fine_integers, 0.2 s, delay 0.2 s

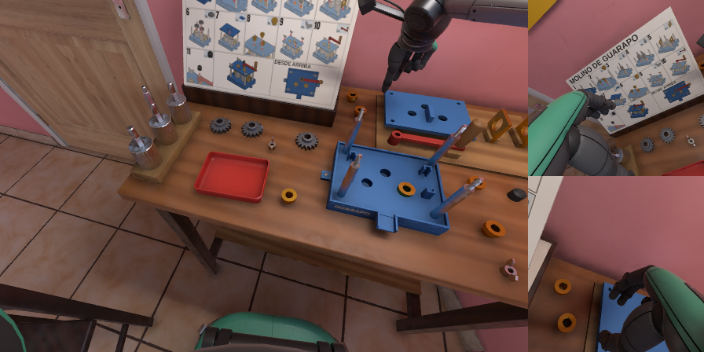R 686 -227 939, 3 0 -100, 89 -46 2, 43, tips 15 18 124, 24 76 125, 6 76 126, -10 40 66, -21 39 60. L 518 118 1198, 0 0 -100, -100 0 0, 96, tips 15 12 123, 21 -106 124, 4 -106 125, -13 -107 122, -28 -104 102. Base. Head 6 46. Camera 141 12 1266, 58 7 -81, 11 -99 -1
68565,-22750,93873,26699,16262,329,4302,1468,1764,12419,2382,7575,12547,619,7558,12577,-975,4010,6622,-2140,3928,5954,51843,11800,119784,22191,-22196,46,9600,1507,1200,12308,2107,-10566,12424,400,-10620,12530,-1252,-10690,12154,-2813,-10438,10221,0,0,0,1109,8036

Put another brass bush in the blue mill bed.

68613,-22993,93776,26740,16252,342,4310,1467,1686,12418,2378,7535,12544,617,7563,12574,-975,4009,6631,-2122,3938,5953,51892,11487,119778,22211,-22217,-5,9600,1508,1200,12308,2107,-10566,12423,400,-10620,12530,-1252,-10690,12154,-2812,-10438,10221,-429,1434,344,1113,8035
